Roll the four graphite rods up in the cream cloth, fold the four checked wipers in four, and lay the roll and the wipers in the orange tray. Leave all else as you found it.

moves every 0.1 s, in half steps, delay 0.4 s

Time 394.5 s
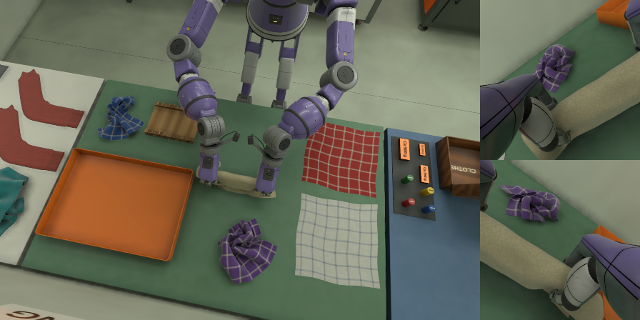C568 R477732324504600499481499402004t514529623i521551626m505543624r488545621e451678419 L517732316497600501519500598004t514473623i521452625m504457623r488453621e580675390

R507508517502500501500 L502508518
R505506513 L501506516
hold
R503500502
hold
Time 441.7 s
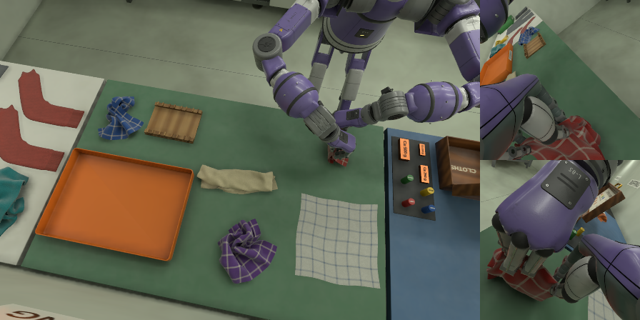C568 R583716345507600498598493481000t516536625i521552626m504550626r488547622e521669411 L587715366506600499598494481001t513466625i521452625m504449625r488452622e680659370

R475522504500500497500 L475522504
R478522504499500494500 L477522506500500497500
R477524506 L477522506500498497500
R475522504500500497500e492504511 L477524506498498496500
R477522506500500497500 L475522507498500496500
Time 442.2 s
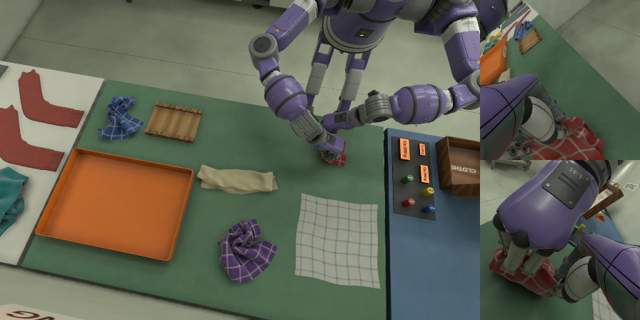C568 R577721346510599498598490481000t516536625i521552626m504550626r488547622e519673415 L581721367511599498597489480001t513466625i521452625m504449625r488452622e671660369

R477522506500500497500 L475522507500500497500
R475524507500500497500 L475522507500500497500
R475522507498500496500 L477522508500500497500
R475522507 L477522508500500497500
R478522507500500497500 L478522507500500497500
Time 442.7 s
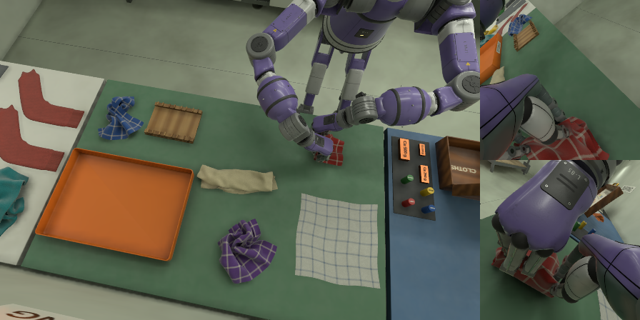C568 R571727347513599497597486481000t516536625i521552626m504550626r488547622e517675418 L575727368514599497597486481001t513466625i521452625m504449625r487452622e663663370

R481518506 L481518506500500497500
R487512505500500497500 L487514505
R493508503 L492508504498500499500
R497504500
hold
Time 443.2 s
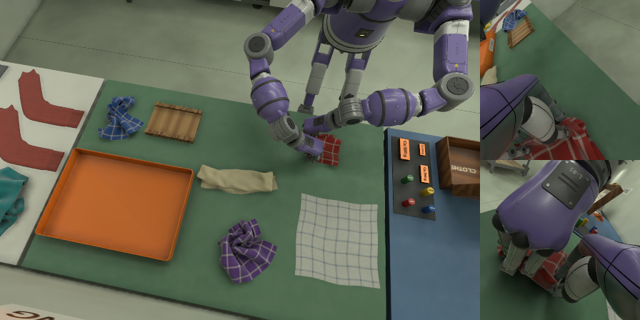C568 R565733349516599496597483481000t516536625i521552626m504550626r488547622e516678422 L569732370516599497597483481001t513466625i521452625m504449625r487452622e656666371

hold
R497498500t500510497m500498498 L500498500i500505498
R494498501t500505498i500498499m500503499r499506501 L497498500t502493498i500499500m500498499r500496500
R494498501t500497500i500510501m500511500r500510500 L494498501t502501499i501488502m500490500r500487500
R494498501t499491500i500514500m500515500r499521502 L493498503t501506499i500482501m500485500r500484500
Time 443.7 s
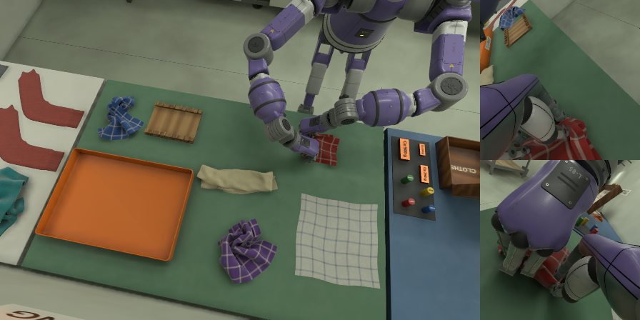C568 R564734349517598496597482481000t516536625i521552626m504550626r488547622e515678422 L568734370517598496597482481001t513466625i521452625m504449625r487452622e655666372

R494498501t499490500i499513499r500515500 L494498501t501507500i500482500r500490499
R494498501i500507499r500508499 L494498501i500492498r500493499
R494498501t500498500r501502499 L494498501i500495499
L494498501r500497500
R497498500 L494498501i500499500
